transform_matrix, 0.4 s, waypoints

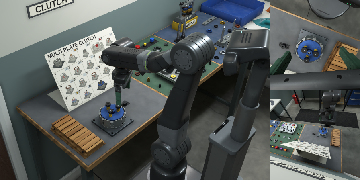R 366 -49 1074, 0 0 -100, -45 89 0, 110. Base. Camera -395 713 1945, 53 -58 -62, -73 -69 2
matrix: -0.894 -0.447 -0.002 0.366 -0.447 0.894 -0.001 -0.049 0.002 0.000 -1.000 1.074; gripper: 0.110
base: 0.000 0.000 0.000

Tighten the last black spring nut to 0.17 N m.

done
